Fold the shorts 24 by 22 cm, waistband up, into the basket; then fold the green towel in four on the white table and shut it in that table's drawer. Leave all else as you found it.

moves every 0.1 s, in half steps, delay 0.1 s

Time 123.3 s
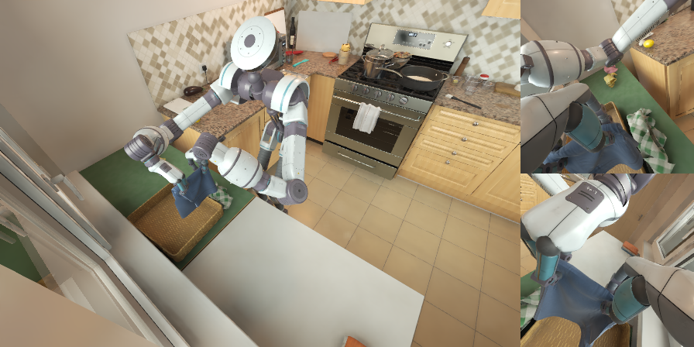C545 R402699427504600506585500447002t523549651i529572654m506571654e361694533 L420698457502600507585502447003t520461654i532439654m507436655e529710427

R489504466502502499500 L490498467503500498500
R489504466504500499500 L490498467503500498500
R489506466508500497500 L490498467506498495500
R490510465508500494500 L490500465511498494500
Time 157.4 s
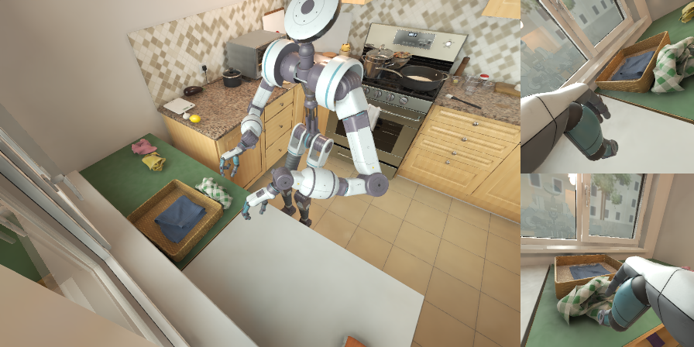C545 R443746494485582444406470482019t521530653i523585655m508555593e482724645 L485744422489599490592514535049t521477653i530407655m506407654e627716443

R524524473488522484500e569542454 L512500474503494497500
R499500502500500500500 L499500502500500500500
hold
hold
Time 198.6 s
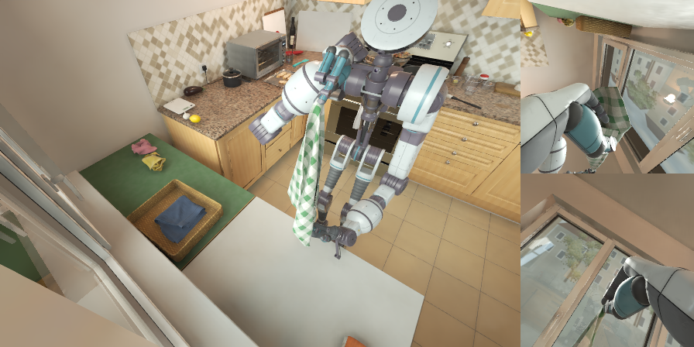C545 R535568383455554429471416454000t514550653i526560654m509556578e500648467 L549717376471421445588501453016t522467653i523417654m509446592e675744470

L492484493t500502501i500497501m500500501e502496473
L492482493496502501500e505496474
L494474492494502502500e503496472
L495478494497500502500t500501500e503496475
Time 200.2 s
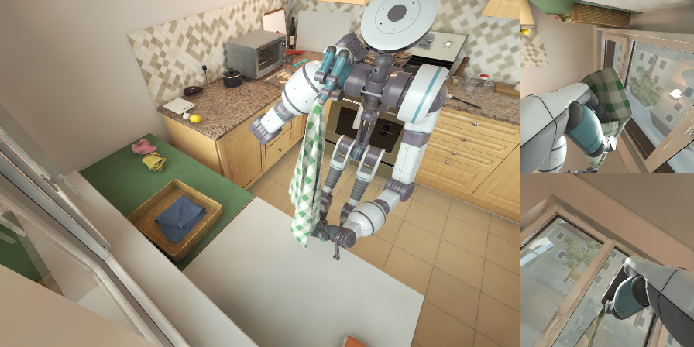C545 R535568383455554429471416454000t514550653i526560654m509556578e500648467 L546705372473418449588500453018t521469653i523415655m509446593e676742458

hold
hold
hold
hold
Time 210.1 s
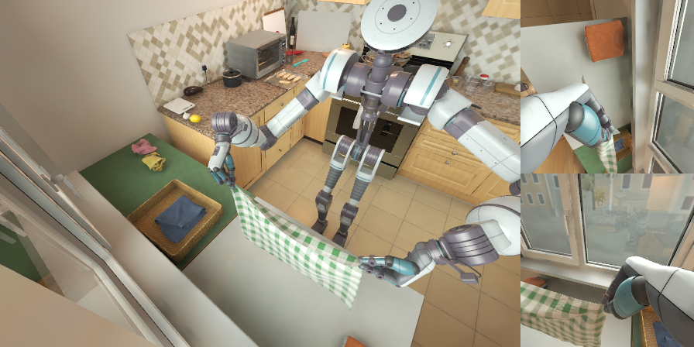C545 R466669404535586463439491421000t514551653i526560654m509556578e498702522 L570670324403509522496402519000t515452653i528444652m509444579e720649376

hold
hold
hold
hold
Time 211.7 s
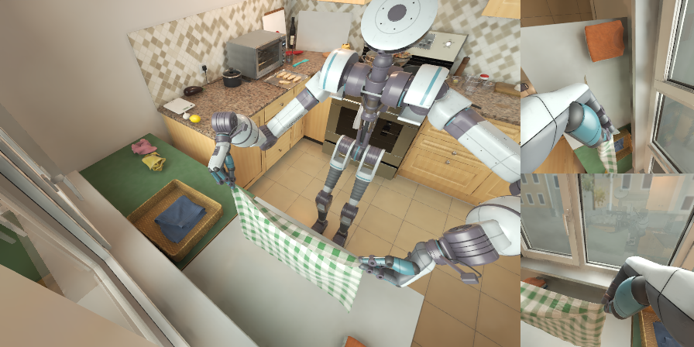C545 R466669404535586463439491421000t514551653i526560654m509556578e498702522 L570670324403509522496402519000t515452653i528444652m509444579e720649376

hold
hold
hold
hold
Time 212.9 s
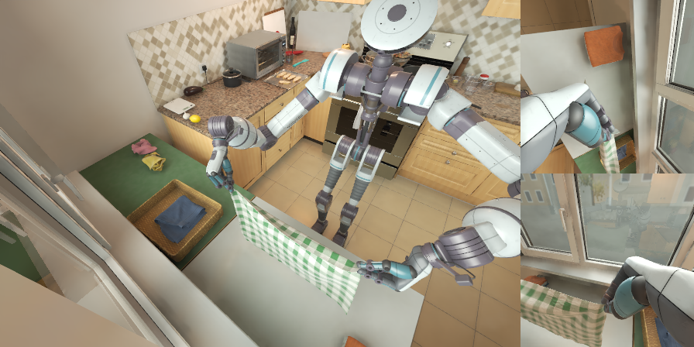C545 R464674403539585465439496421000t514551653i526560654m509556578e499702522 L570675322403514522491403524000t515452653i528444652m509444579e719650375

R490518497504500495500 L498518491495500494500
R490516497502500496500 L498518491495500494500
R492518499502502496500 L497518492494500495500
R494512499 L499512496
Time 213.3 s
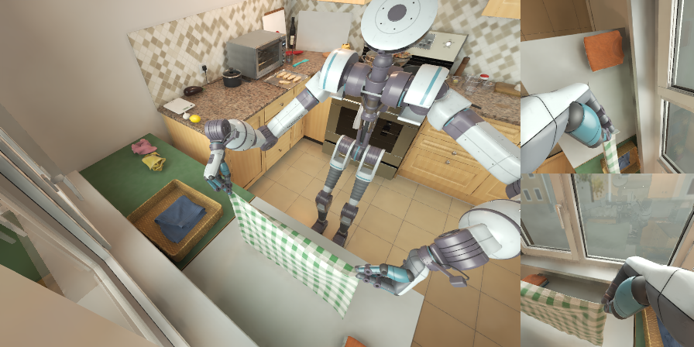C545 R462677403542584467439499421000t514551653i526560654m509556578e499702522 L570679320404519521488405528000t515452653i528444652m509444579e717650374

L502504499499500498500
R500498500500500500500
hold
hold
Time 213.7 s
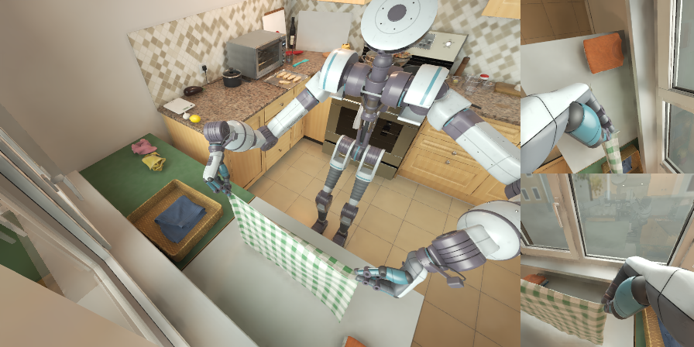C545 R461679403543584467439500421000t514551653i526560654m509556578e499702522 L570681320404521521486405530000t515452653i528444652m509444579e717651374

R498500501
hold
hold
hold
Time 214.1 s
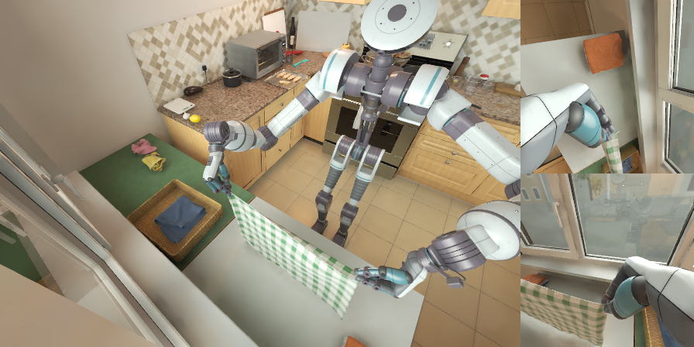C545 R461679403543584467439500421000t514551653i526560654m509556578e499702522 L570681320404521521486405529000t515452653i528444652m509444579e717651374

hold
hold
hold
hold
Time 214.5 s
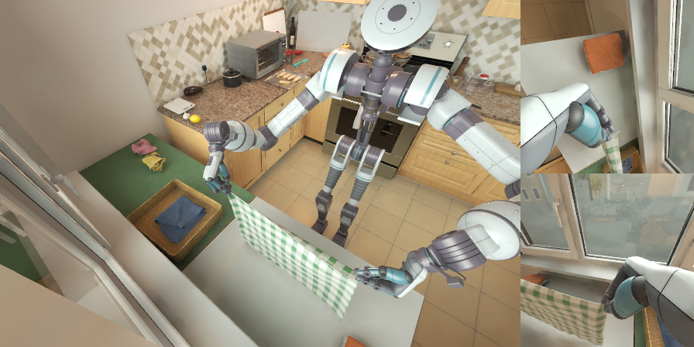C545 R461679403543584467439500421000t514551653i526560654m509556578e499702522 L570681320404521521486405529000t515452653i528444652m509444579e717651374

hold
R494500492 L494502492
R486502483499500498500 L486506485499500498500
R484504482 L485508484
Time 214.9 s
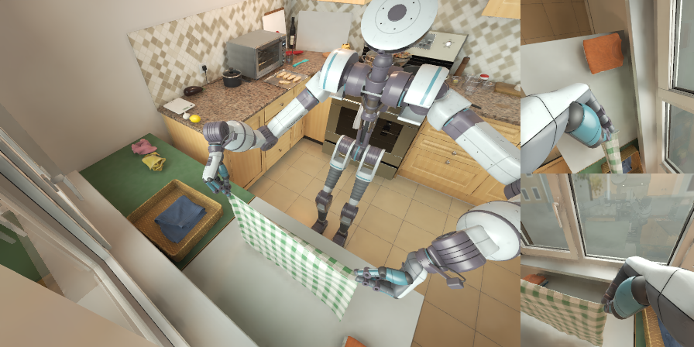C545 R460679402543584467439500421000t514551653i526560654m509556578e499702521 L569681319405521521486406530000t515452653i528444652m509444579e716651374

R486506485 L489510486500500497500
R490504490 L494510492
R495502494499500498500 L496510495498500497500
R498506497 L499512498
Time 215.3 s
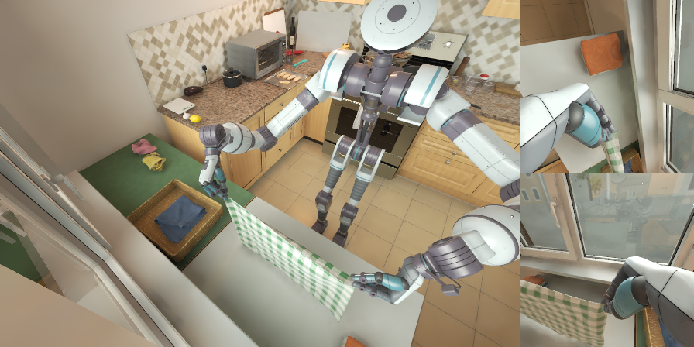C545 R457680399544583467439500421000t514551653i526560654m509556578e498701519 L567683316405522522485406530000t515452653i528444652m509444579e712652373

R499508498 L500512500499498498500
R501510504 L502516503500498497500
R505512509 L505516506501500494500
R509516515499500498500 L511518514501500494500
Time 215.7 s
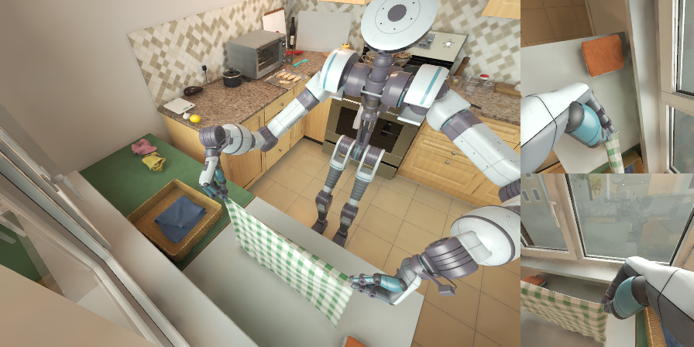C545 R458682399544583466439500421000t514551653i526560654m509556578e499701519 L567687316405525521482406530000t515452653i528444652m509444579e712652373

R516520521 L516518521501500494500e516492505
R520524525499500498500 L520522525501500494500e522490506
R521524527 L521518527501498494500
R521528527 L521526527502498493500
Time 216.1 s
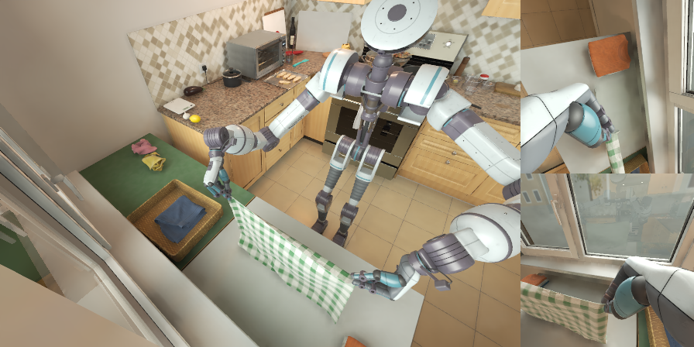C545 R461686404545582465439500421000t514551653i526560654m509556578e502706524 L570691321406528521478407530000t515452653i528444652m509444579e715651374

R518524524499500498500 L518522524
R517524522 L517522522502500496500
R517526522500500497500 L517524522501500494500
R517524522502500496500 L517524522501500494500
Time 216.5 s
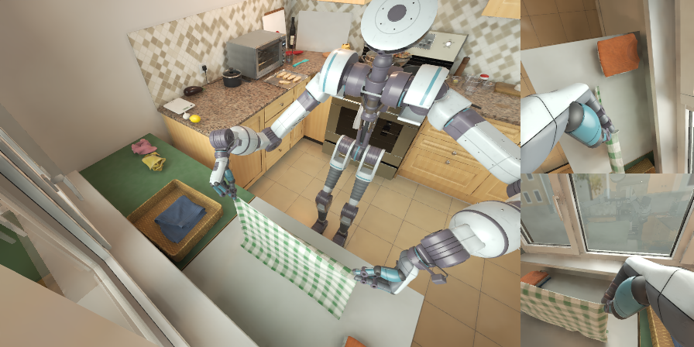C545 R465691408545582465439500421000t514551653i526560654m509556578e505711530 L574696326407531520475407528000t515452653i528444652m509444579e719651375

R516526523 L519526521501500494500
R516526523500500497500 L518526524501500494500
R517526522500500497500e522520521 L517526522501500494500
R517526522500500497500 L517526522501500494500
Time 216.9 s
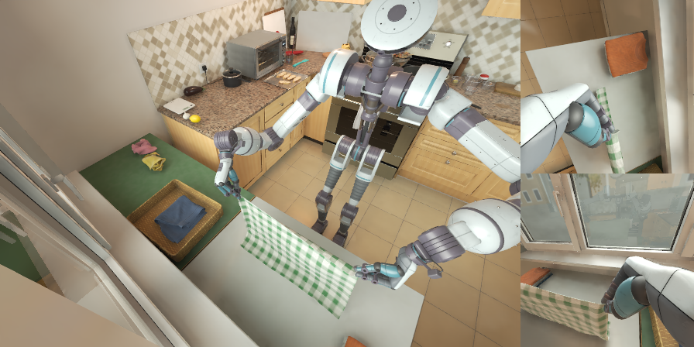C545 R469697414547581465439502421000t514551653i526560654m509556578e508715536 L578702331408535520471408528000t515452653i528444652m509444579e723651377

R517528522502500496500 L517526522502500496500
R516530523 L517528522502500496500
R517528522500498497500 L517526522501500494500
R517526522499498496500 L518526524501500494500
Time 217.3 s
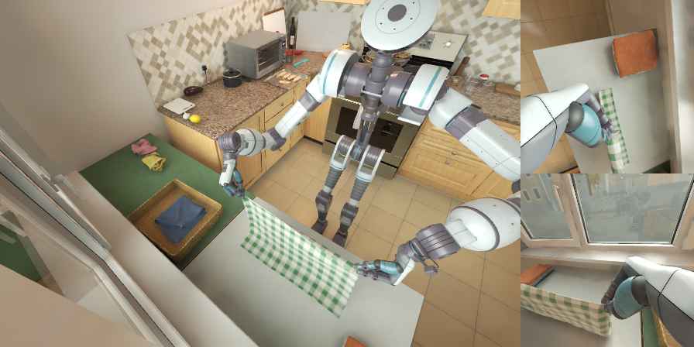C545 R472703418549580465439503421000t514551653i526560654m509556578e513719541 L582708336410538520468409527000t515452653i528444652m509444579e726651379

R516528523 L518526524501500494500
R516528523502500496500 L517526522501500494500
R517526522 L516524521501498494500
R516526521502500496500 L516524521501498494500
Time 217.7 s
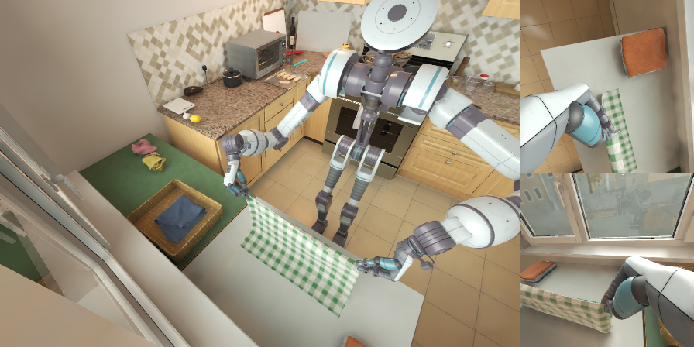C545 R476709423551579466439505421000t514551653i526560654m509556578e517722547 L586713341411541520464410526000t515452653i528444652m509444579e729651380

R516526521 L517526522501500494500
R516524521502500496500 L517526522501500494500
R517526522 L516524521501500494500
R514526522502500496500 L516524521501498494500
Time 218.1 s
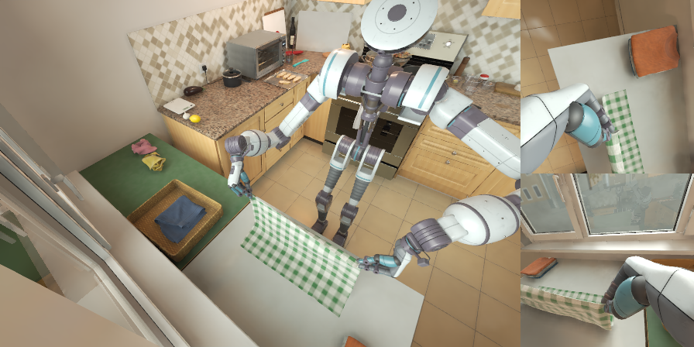C545 R480715428553578467439507421000t514551653i526560654m509556578e521724552 L589719346413545519461412526000t515452653i528444652m509444579e731651382

R514526522 L516524521501498494500
R516524521503500498500 L517524522502500496500
R516524521503500498500 L516524521502500496500
R516524521502500496500 L516524521501500494500
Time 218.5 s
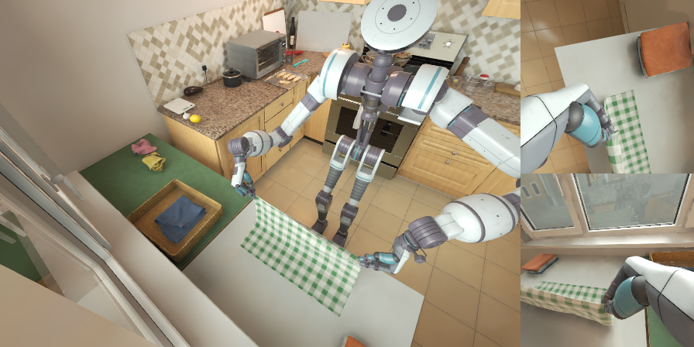C545 R483720432554577468439509421000t514551653i526560654m509556578e525726557 L593724350414548519457413525000t515452653i528444652m509444579e733651383

R516526521502500496500e524512517 L516524521501498494500
R516526521502500496500 L516524521501498494500
R516524521502500496500 L516524521501500494500
R516524521502500496500 L516522521501500494500
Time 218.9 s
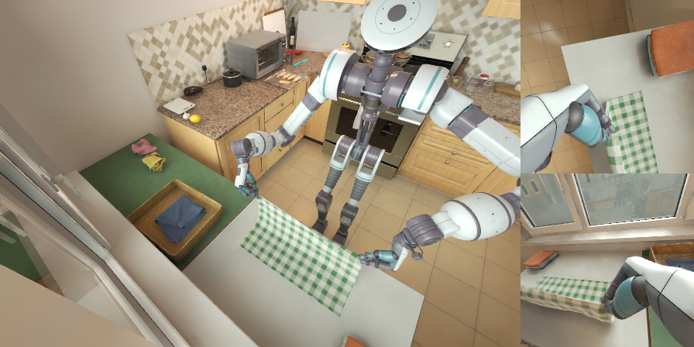C545 R486725436556576468439512421000t514551653i526560654m509556578e529729562 L596729354416550518454414524000t515452653i528444652m509444579e735652384

R515522519503500498500 L515520519
R509514511 L510514513500500497500
hold
hold
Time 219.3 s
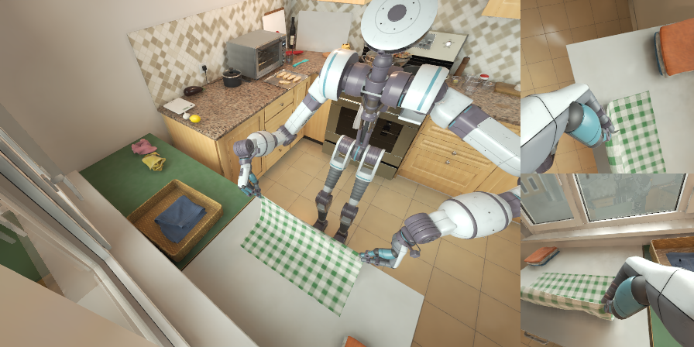C545 R489729440557576469440514421000t514551653i526560654m509556578e532730565 L599733358417553519452416524000t515452653i528444652m509444579e736652385

hold
hold
hold
hold
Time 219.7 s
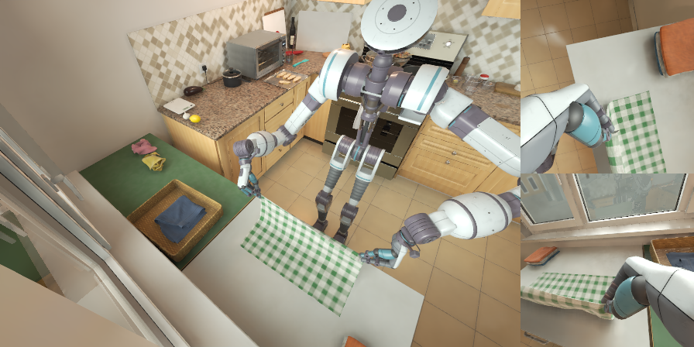C545 R489729440557576469440514421000t514551653i526560654m509556578e532730565 L599733358417553519452416524000t515452653i528444652m509444579e736652385

hold
hold
hold
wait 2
R495506491502500499500 L498508494500498497500
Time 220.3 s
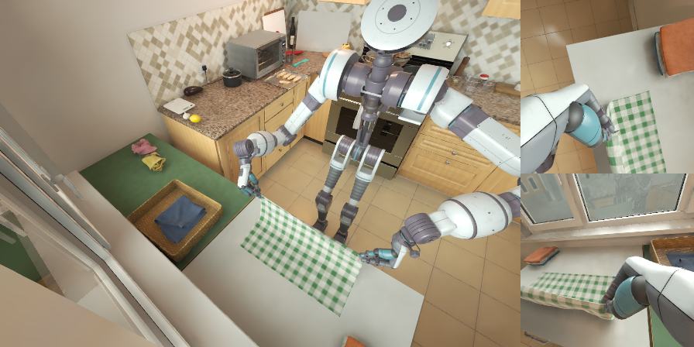C545 R489729440557576469440514421000t514551653i526560654m509556578e532730565 L599733358417553519452416524000t515452653i528444652m509444579e736652385

R491512479505500496500 L496518488499498496500e485504491
R488516471506500495500 L493522485498500494500
R486516473505500496500 L492522483498500494500
R488516474505500496500 L492522486499500493500
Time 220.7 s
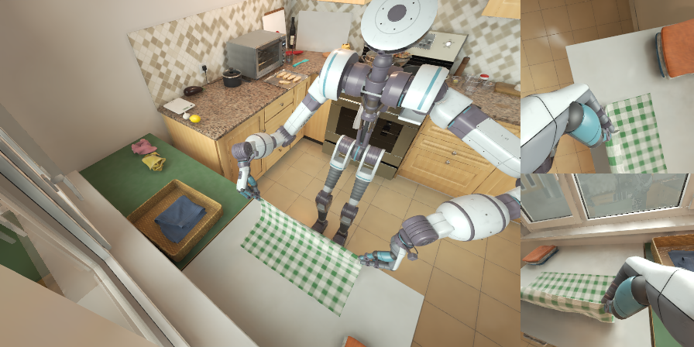C545 R488731437559575472440517422000t514551653i526560654m509556578e530729561 L598736356419555518449417524000t515452653i528444652m509444579e734653384

R488516474505502496500 L492522486499500493500
R486518473505502496500 L491522482497500492500
R485522474505500496500 L488524481497500492500
R483526472505500494500 L486526478498498494500
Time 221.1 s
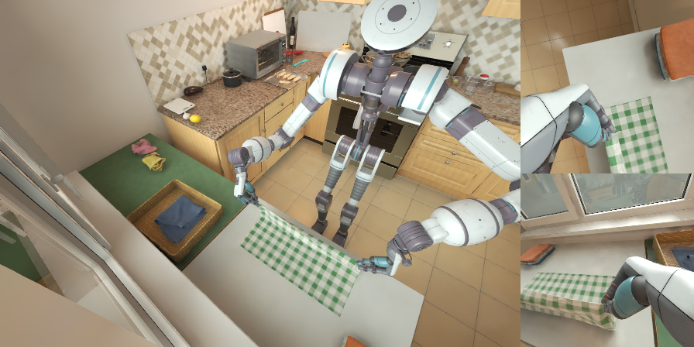C545 R485734432561575474440521423000t514551653i526560654m509556578e527728555 L597741353421559518446420524000t515452653i528444652m509444579e729656382

R482526474505502494500 L483524478498498494500
R483530472505502496500 L483524475497500492500
R483530472505502496500 L483524475498500491500
R483530472506502495500 L483524475499500493500
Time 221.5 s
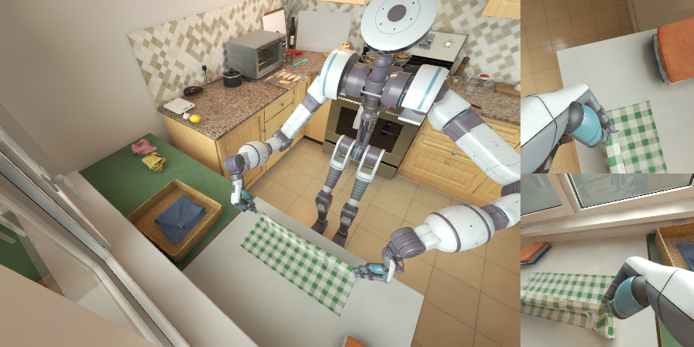C545 R481741425565573477442527424000t514551653i526560654m509556578e524727549 L593747348424563517441423526000t515452653i528444652m509444579e722660379

R482530474506500495500 L482524474498500494500
R482530474504500495500 L481524472497500492500
R482530474504502495500 L482522474497498492500
R483528472506502495500 L482522476498498494500
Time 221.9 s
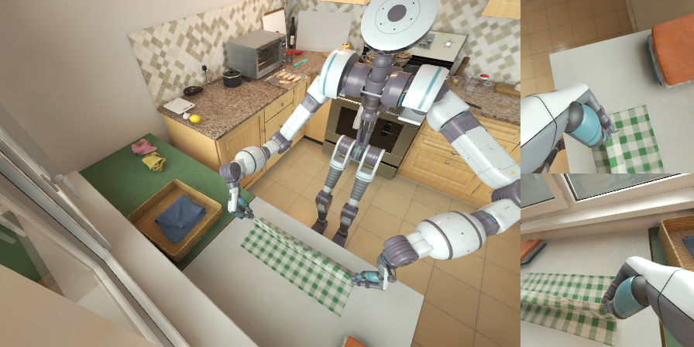C545 R478747419568570479443533425000t514551652i526560654m509556578e522725541 L590752342428567516437427527000t515452653i528444652m509444579e714664377

R483526472506502495500 L484522477498500494500
R483522472505500496500 L484520477498500494500
R485524474505500496500 L483518475498500494500
R483522475506500498500 L483518478498500494500
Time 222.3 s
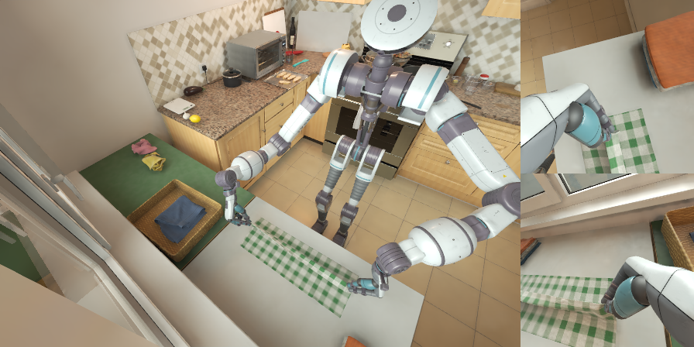C545 R474753413571568482444538427000t514551652i526560654m509556578e519723533 L586757337431571516434430527000t515452653i528444652m509444579e707667376

R483522475506502498500 L483518478498502494500
R483520475503502498500 L483516478498502494500
R485522474503500498500 L484516477498500494500
R485520474506500498500 L486516478498500494500e467502493
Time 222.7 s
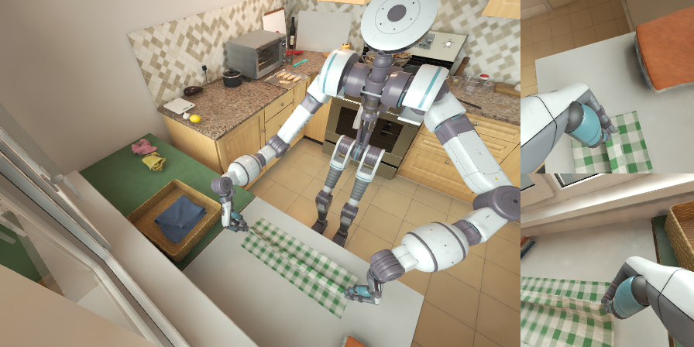C545 R471758408573567484445543428000t514551652i526560654m509556578e517720525 L583761332434574516432433529000t515452653i528444652m509444579e700669374

R485520474506500498500 L486516478498502494500e467500493
R483518475506500498500 L484514479498502494500
R484520477505502496500 L485516481498500494500
R484518477505502496500 L484512479498500494500
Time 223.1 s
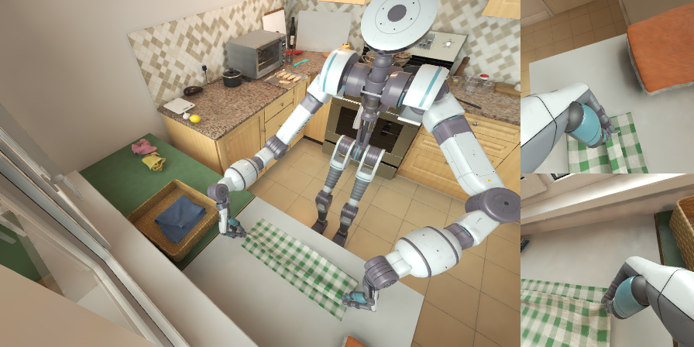C545 R468762402575565487447547430000t513551652i526560654m509556578e514715516 L580765327438577516429436530000t515452653i528444652m509444579e692670373

R487516477506500498500 L487512480
R491508485 L490506487498500497500
L499502496499500498500
hold
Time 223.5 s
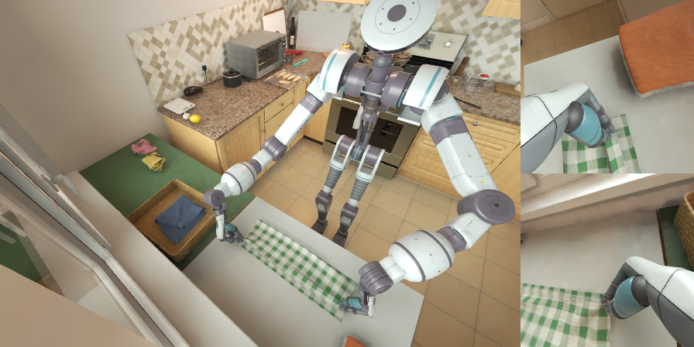C545 R465765398576564489448550431000t513551652i526560654m509556578e512710509 L577767323440579515427439531000t515452653i528444652m509444579e686671372

L501498502
hold
hold
hold
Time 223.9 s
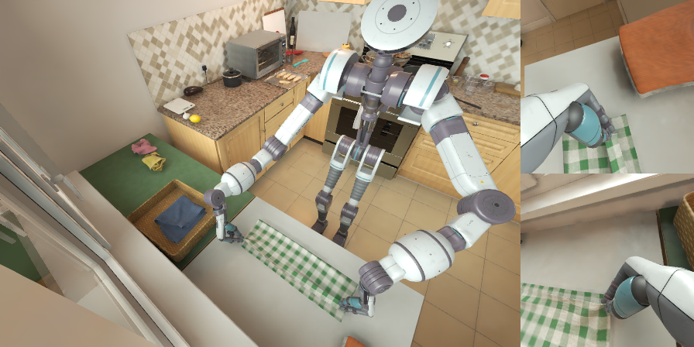C545 R465765398576564489447550431000t513551652i526560654m509556578e512711509 L577767323440579515427439531000t515452653i528444652m509444579e686671372

hold
R499502496 L497502492
R498508491 L493506485499500498500
R496510488 L491508482499500496500
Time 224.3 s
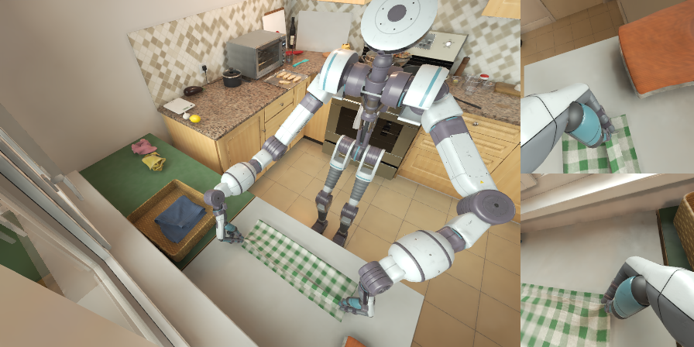C545 R465765398576564489447550431000t513551652i526560654m509556578e512710509 L577767323440579515427439531000t515452653i528444652m509444579e686671372

R496512488 L492508483499500496500
R496510488 L492506483
R500508490 L493506485498500497500
R501504494
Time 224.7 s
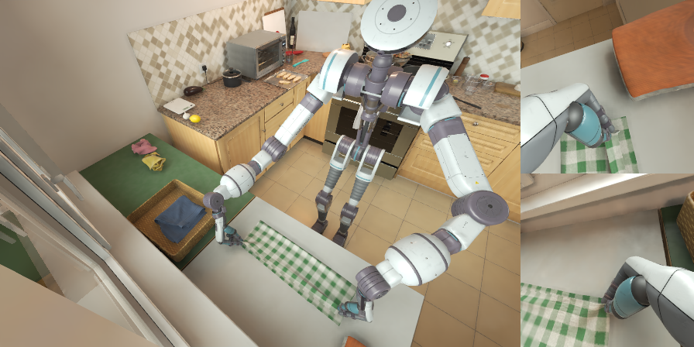C545 R464768395576564489447550431000t513551652i526560654m509556578e512708505 L575769319442580515426441531000t515452653i528444652m509444579e681672372

hold
hold
L500500500
hold
Rt510518493i502487494m500499503 Lt507492498i499502499m500501503
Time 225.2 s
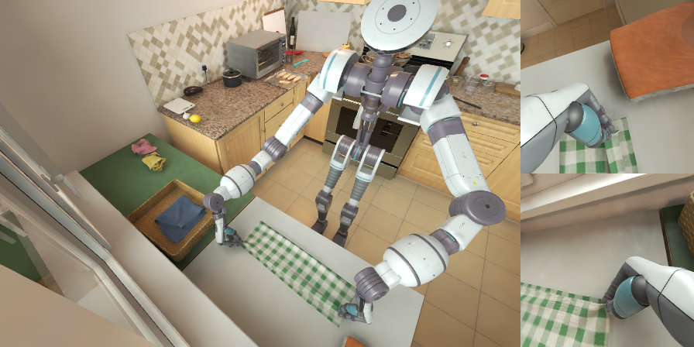C545 R464768394576564489447550431000t513551652i526560654m509556578e512708504 L575769318443581514425442532000t515452653i528444652m509444579e679672372

Rt508498499i499506499m500498509 Lt507504500i497487502m500500507
Rt507485501i497519501m500499508 Lt507513501i496478503m500501513
Rt509482501i497522502m500499510 Lt508515501i496475503
Rt508482501i497522501m500500507 Lt504512500i496479500
